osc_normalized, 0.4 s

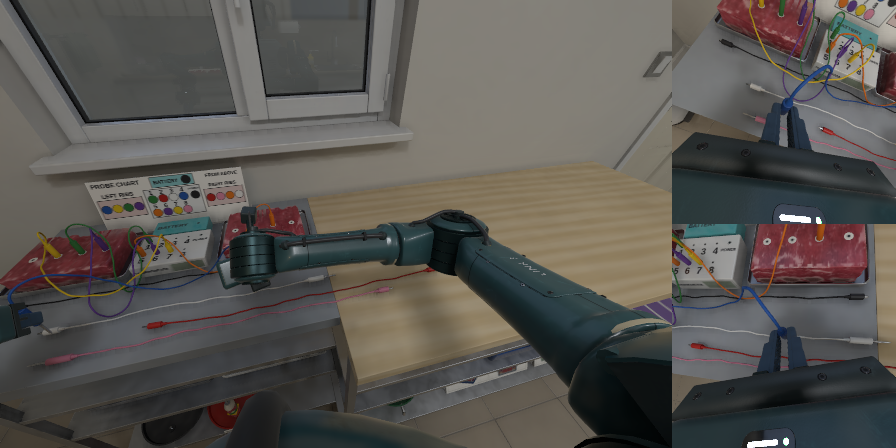R 497 65 106, 62 17 -76, 26 -97 0, 11. L 445 420 137, 68 12 -72, 17 -98 0, 11. Base. Head -14 39. Camera 112 -21 514, 75 -19 -63, -25 -97 0

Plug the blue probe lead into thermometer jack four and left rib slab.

[0.000, 0.000, 0.000, 0.000, 0.000, 0.000, 1.00, 0.000, 0.000, 0.000, 0.000, 0.000, 0.000, 1.00, 0.023, 0.105, 0.000, 0.000, 0.000]
